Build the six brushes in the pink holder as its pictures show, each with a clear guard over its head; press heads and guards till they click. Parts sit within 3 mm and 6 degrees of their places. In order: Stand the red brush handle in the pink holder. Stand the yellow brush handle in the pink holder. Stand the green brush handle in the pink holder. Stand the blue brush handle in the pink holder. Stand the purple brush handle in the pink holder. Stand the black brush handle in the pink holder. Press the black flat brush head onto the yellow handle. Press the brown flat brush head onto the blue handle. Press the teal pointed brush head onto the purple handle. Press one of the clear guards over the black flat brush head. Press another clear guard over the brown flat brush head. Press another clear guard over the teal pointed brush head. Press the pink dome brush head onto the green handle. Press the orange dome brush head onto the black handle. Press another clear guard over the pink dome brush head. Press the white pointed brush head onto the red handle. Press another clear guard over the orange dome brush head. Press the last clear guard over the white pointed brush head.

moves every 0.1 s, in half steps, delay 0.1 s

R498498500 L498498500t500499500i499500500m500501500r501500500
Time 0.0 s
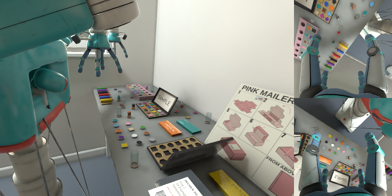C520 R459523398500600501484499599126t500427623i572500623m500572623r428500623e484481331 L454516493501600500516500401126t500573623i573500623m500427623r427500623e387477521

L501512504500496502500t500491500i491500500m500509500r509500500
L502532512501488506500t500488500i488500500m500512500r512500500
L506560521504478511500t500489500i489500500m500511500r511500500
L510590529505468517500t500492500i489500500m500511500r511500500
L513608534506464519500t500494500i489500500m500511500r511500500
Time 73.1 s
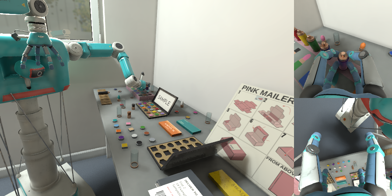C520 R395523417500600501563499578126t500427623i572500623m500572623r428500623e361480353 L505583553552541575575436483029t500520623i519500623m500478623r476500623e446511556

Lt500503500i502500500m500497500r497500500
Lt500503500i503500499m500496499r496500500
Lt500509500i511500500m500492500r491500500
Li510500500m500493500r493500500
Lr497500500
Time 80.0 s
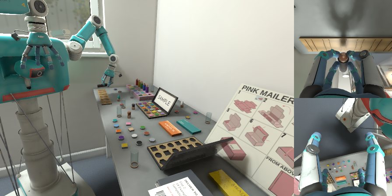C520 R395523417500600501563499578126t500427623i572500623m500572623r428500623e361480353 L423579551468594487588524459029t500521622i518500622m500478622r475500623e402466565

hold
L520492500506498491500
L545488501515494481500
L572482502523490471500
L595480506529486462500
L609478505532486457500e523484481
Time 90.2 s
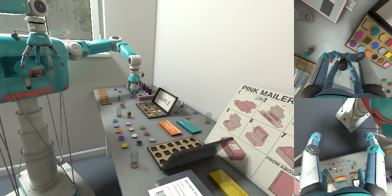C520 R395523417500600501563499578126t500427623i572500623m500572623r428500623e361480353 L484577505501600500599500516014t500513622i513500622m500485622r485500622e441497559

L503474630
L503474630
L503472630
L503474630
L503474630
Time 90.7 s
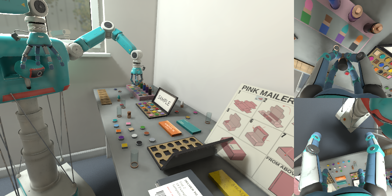C520 R395523417500600501563499578126t500427623i572500623m500572623r428500623e361480353 L485570541500600500599500516014t500513622i513500622m500485622r485500622e428475559

L503474630
L503474628
L503474628
L504478624500500502500
L503486609
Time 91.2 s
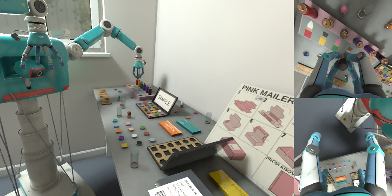C520 R395523417500600501563499578126t500427623i572500623m500572623r428500623e361480353 L487564576501600500599499516014t500513622i513500622m500485622r485500622e425474561

L501496589
L501508555
L501520524
L500516508
L500506502
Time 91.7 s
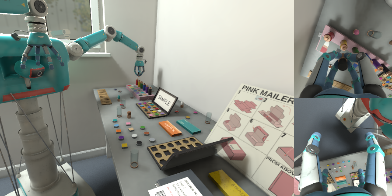C520 R395523417500600501563499578126t500427623i572500623m500572623r428500623e361480353 L488565596500600500599500516014t500513622i513500622m500485622r485500622e429483563

hold
hold
hold
L504510501
L509524502
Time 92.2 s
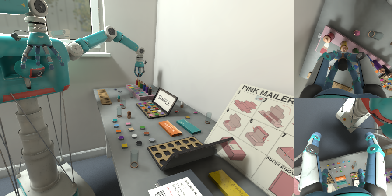C520 R395523417500600501563499578126t500427623i572500623m500572623r428500623e361480353 L488566596500600501599500516014t500513622i513500622m500485622r485500622e430483563

L507528503500500502500
L502522502
L500518500
L498514500
L500508502
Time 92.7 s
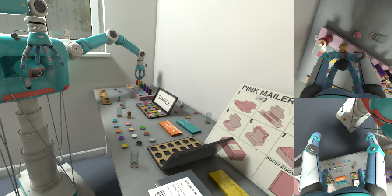C520 R395523417500600501563499578126t500427623i572500623m500572623r428500623e361480353 L489573597499600501599501516014t500513622i513500622m500485622r485500622e432488563

hold
hold
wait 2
L498512500
L498522500
L500530498
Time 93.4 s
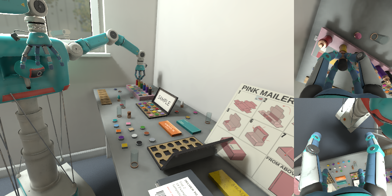C520 R394523417500600501563499578126t500427623i572500623m500572623r428500623e361480353 L489574597500600501599500516014t500513622i513500622m500485622r485500622e433489563

L500536500
L500540500
L500540498
L500542498
L500540498
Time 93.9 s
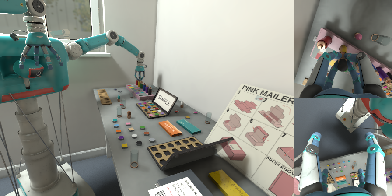C520 R394523416501600501563499578126t500427623i572500623m500572623r428500623e361480353 L489576597501600502599499517014t500512621i513500622m500485621r485500621e433490563

L500532498
L500522498
L500512498
L500502498
L500496498
L500490498
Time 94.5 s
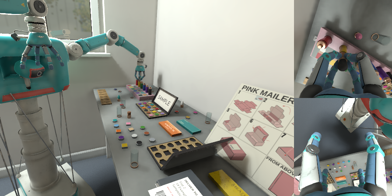C520 R395523417500600501563499578126t500427623i572500623m500572623r428500623e361480353 L489575597500600501599500516014t500513621i513500622m500485622r485500621e433489563

L500488498
hold
hold
hold
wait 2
L498502502t500482488i473500481m500527482r526500482
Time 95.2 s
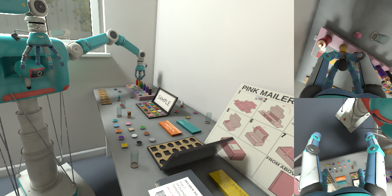C520 R395523417500600501563499578126t500427623i572500623m500572623r428500623e361480353 L489574596499600501599501516014t500513621i513500622m500485622r485500621e433489563

L498504502t500493497i490500495m500510496r510500496
L498504500t500501500i501500500m500499500r499500500
Lt500502500i502500500m500498500r498500500
Lt500503499i502500499m500497499r497500499
Lt500503499i503500499m500497499r497500499
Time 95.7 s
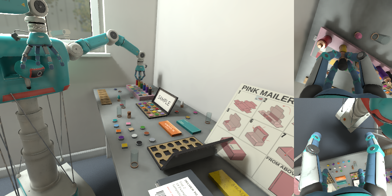C520 R395523417500600501563499578126t500427623i572500623m500572623r428500623e361480353 L489575597499600501599500516020t500516622i516500623m500482622r483500622e433489563

Lt500513500i515500500m500488500r487500500
Lt500513501i514500501m500489501r489500501
L500496500
L500490500t500504501r496500501
L500472500m500498501
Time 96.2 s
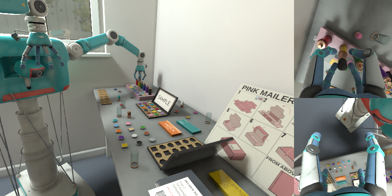C520 R395523417500600501563499578126t500427623i572500623m500572623r428500623e361480353 L489575597499600501599501516044t500529622i529500623m500472623r472500622e433489563

L498448500
L498420498
L498408488500504500500
L498432445500512500500e465452499
L495466401500522500500
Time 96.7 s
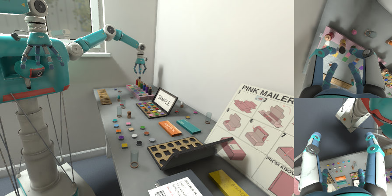C520 R395523417500600501563499578126t500427623i572500623m500572623r428500623e361480353 L489557594500600501599500514046t500530623i530500623m500470623r470500623e429481562

L493488379498526500500
L492496373500528500500
L494500373500528500500
L493500371498528500500
L492500373498528500500
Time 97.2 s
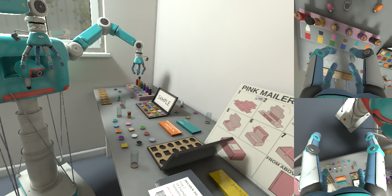C520 R395523417500600501563499578126t500427623i572500623m500572623r428500623e361480353 L487555561500600501599500489046t500530623i530500623m500470623r470500623e421470560

L492500373498528500500
L494498373498528500500
L493498371500528500500
L494500373500528500500
L494502373498528500500
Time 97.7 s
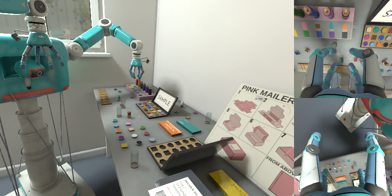C520 R395523417500600501563499578126t500427623i572500623m500572623r428500623e361480353 L485555525500600501593500463046t500530623i530500623m500470623r470500623e426472559

L494508375498526500500
L494514375498526500500
L494522377498526498500e581624466
L495530379500526498500e576610442
L493540379500526500500e571598423
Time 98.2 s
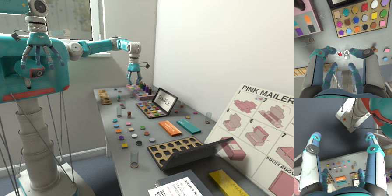C520 R395523417500600501563499578126t500427623i572500623m500572623r428500623e361480353 L483559491500600500580500441046t500530623i530500623m500470623r470500623e444499556

L493548381498526500500
L494552385498526500500
L493554391500524500500
L492550406500520500500
L494544426498516498500
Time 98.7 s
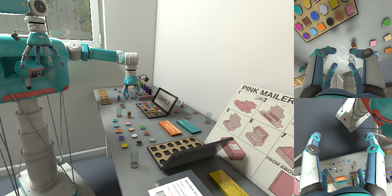C520 R395523417500600501563499578126t500427623i572500623m500572623r428500623e361480353 L481573460500600501564500423046t500530623i530500623m500470623r470500623e460522532

L496538456498510498500
L499530482
L499516496500502500500
hold
hold
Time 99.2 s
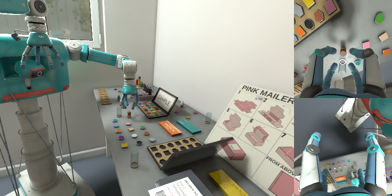C520 R395523417500600501563499578126t500427623i572500623m500572623r428500623e361480353 L481581451500600500559500419046t500530623i530500623m500470623r470500623e462529522

hold
hold
L494516501t500495500i495500500m500506500r504500500
L488536502
L488550502t500495500m500506500r504500500
L494552501498500500500t500495500i495500500m500506499r504500500
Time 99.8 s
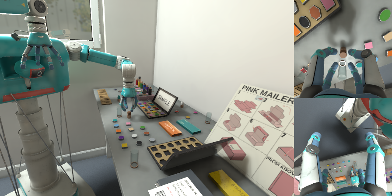C520 R395523417500600501563499578126t500427623i572500623m500572623r428500623e361480353 L479587451500600500559500419038t500526623i527500623m500474623r473500623e461531522

L498542500t500495500i495500500m500506499r504500500
L498526500t500495500i495500500m500505500r504500500
L498512500t500495500i495500500m500505500r504500500
Lt500495500i495500500m500504500r504500500
Lt500495500i495500500m500505500r505500500
